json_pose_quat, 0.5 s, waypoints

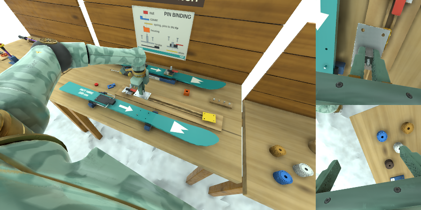R 432 -389 258, -1 0 -100, 100 -3 -1, 110. L 513 352 96, -1 0 -100, 100 8 -1, 13. Base. Head 28 51. Camera 117 36 579, 56 30 -77, 47 -88 0
{"right": {"position": [0.432, -0.389, 0.258], "rotation": [0.003, -0.716, -0.698, 0.003], "gripper": 0.110}, "left": {"position": [0.513, 0.352, 0.096], "rotation": [0.003, -0.677, -0.736, 0.002], "gripper": 0.013}, "base": [0.000, 0.000, 0.000], "head": [0.490, 0.881]}

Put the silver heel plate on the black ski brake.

{"right": {"position": [0.432, -0.389, 0.257]}, "left": {"position": [0.466, 0.535, 0.117], "rotation": [0.005, -0.676, -0.737, 0.002], "gripper": 0.007}}
